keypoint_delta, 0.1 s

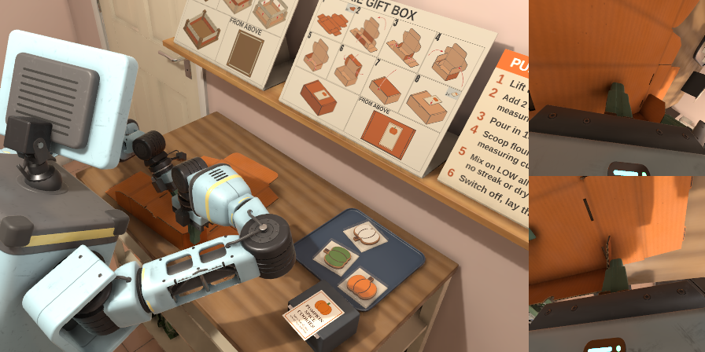R -183 905 857, -4 100 -4, 74 0 -68, 0. L -234 939 1010, 45 81 -38, 59 -59 -55, 0. Base. Camera 1815, 0 63 78, 100 0 0

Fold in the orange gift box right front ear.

R478500526500500502500500502 L501514498495504500495503501 B500500500
